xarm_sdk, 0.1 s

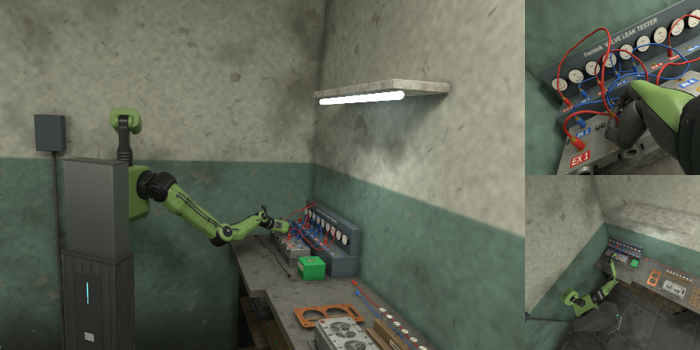R 662 -566 904, 83 4 -55, 5 -100 0, 1, tips 18 35 106, 19 57 109, 6 45 62, -10 43 55. Base. Camera -1133 -1007 1513, 94 31 -16, 32 -95 5
arm.set_servo_cartesian([662.2, -566.0, 904.1, -179.8, -56.3, 2.6])
arm.set_gripper_position(5)
arm.move_thumb(18.4, 35.4, 105.7)
arm.move_index(18.6, 57.2, 108.7)
arm.move_middle(6.4, 44.7, 62.1)
arm.move_ring(-10.0, 43.1, 55.3)
base.move(0.0, 0.0, 0.0)

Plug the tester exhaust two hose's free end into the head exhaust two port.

arm.set_servo_cartesian([658.7, -565.7, 902.8, -180.0, -56.2, 2.5])
arm.set_gripper_position(0)
arm.move_thumb(20.0, 53.4, 95.3)
arm.move_index(22.6, 37.7, 95.7)
arm.move_middle(6.4, 45.7, 61.5)
arm.move_ring(-9.9, 44.1, 54.3)
